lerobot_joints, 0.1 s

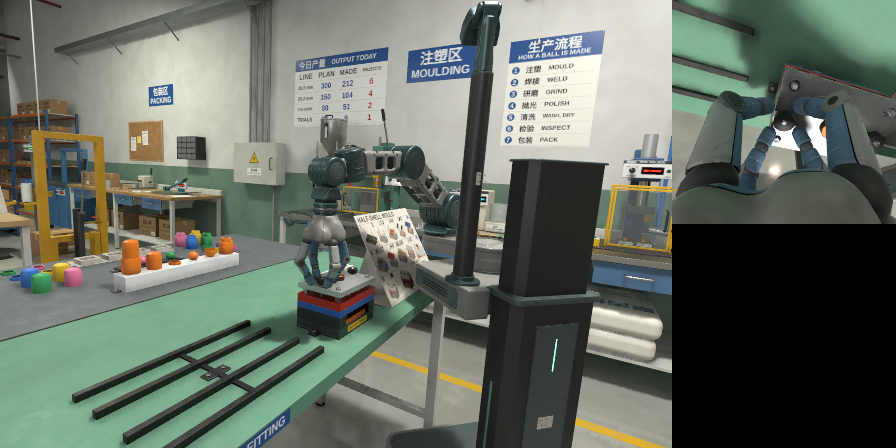R joints -31 -87 49 55 1 76 -167, -28 539 941, 0 0 -100, 23 -97 0, 41, tips 0 -30 158, 30 0 157, 0 30 158, -30 0 157. Torso joints 581. Base. Camera -894 746 1207, 95 -26 -15, -26 -97 5
{"j1.pos": -30.6, "j2.pos": -86.6, "j3.pos": 49.3, "j4.pos": 54.6, "j5.pos": 1.1, "j6.pos": 76.0, "j7.pos": -167.2, "grip.pos": 26, "thumb_x.pos": 0.0, "thumb_y.pos": -30.0, "thumb_z.pos": 157.6, "index_x.pos": 30.1, "index_y.pos": 0.0, "index_z.pos": 157.4, "middle_x.pos": 0.0, "middle_y.pos": 30.3, "middle_z.pos": 158.0, "ring_x.pos": -30.0, "ring_y.pos": 0.0, "ring_z.pos": 157.3, "t1.pos": 581.0, "forward.pos": 0.0, "left.pos": 0.0, "turn_left.pos": 0.0}

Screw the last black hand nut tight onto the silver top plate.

{"j1.pos": -30.7, "j2.pos": -86.5, "j3.pos": 49.3, "j4.pos": 54.6, "j5.pos": 1.2, "j6.pos": 76.0, "j7.pos": -163.5, "grip.pos": 17, "thumb_x.pos": 0.0, "thumb_y.pos": -21.0, "thumb_z.pos": 157.6, "index_x.pos": 21.1, "index_y.pos": 0.0, "index_z.pos": 157.4, "middle_x.pos": 0.0, "middle_y.pos": 20.3, "middle_z.pos": 157.0, "ring_x.pos": -21.0, "ring_y.pos": 0.0, "ring_z.pos": 157.3, "t1.pos": 581.0, "forward.pos": -0.1, "left.pos": 0.0, "turn_left.pos": 0.0}
